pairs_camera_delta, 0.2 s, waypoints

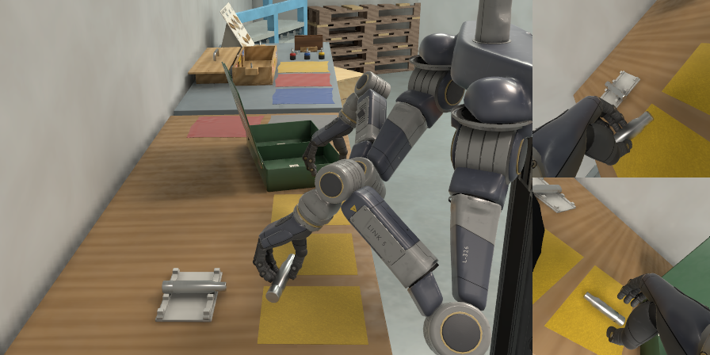R 156 -19 1572, 4 92 38, -100 2 7, 50, tips 15 14 124, 21 79 126, 4 79 125, -12 80 122, -28 81 109. L 33 179 1160, 4 92 39, 93 11 -35, 20, tips 16 -30 124, 21 -65 125, 5 -65 125, -12 -63 121, -28 -62 109. Base. Camera 1542, -4 -92 -38

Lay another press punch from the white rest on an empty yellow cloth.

R: position x=+0 y=+0 z=+0 grip=+1 thumb thumb_x=+0 thumb_y=+0 thumb_z=+0 index index_x=+0 index_y=+0 index_z=+0 middle middle_x=+0 middle_y=+0 middle_z=+0 ring ring_x=+0 ring_y=+0 ring_z=+0 little little_x=+1 little_y=+0 little_z=+0 | L: position x=+17 y=+1 z=+0 rotation rx=-0.4 ry=-6.6 rz=-2.9 grip=-15 thumb thumb_x=+1 thumb_y=-31 thumb_z=-13 index index_x=-1 index_y=+18 index_z=-6 middle middle_x=+0 middle_y=+10 middle_z=-4 ring ring_x=+0 ring_y=+3 ring_z=-1 little little_x=+0 little_y=-1 little_z=+0 | base forward=+0 left=+0 turn_left=+0.0
